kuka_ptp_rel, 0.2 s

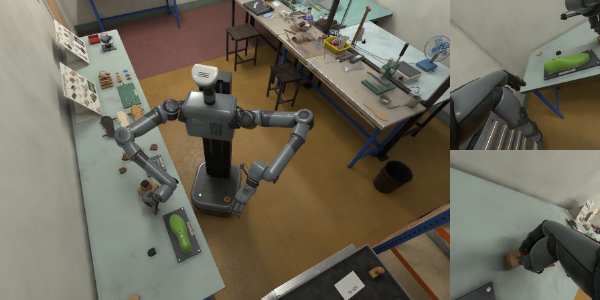R joints 78 58 -93 107 78 -103 168, 530 -252 876, -1 0 -100, -21 -98 0, 7, tips 17 35 123, 24 56 125, 6 59 124, -13 40 62. L joints 53 107 -59 122 -87 29 -170, 504 232 1014, 16 -7 -98, -89 42 -17, 96, tips 17 13 122, 29 -106 123, 6 -107 125, -18 -107 121. Torso joints 643. Base. Camera 1005 245 2168, -58 -10 -81, -17 99 0

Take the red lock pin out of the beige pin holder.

R: GRIP(0.0)
R: SET_ring({ring_x 0.0, ring_y 0.0, ring_z -1.8})
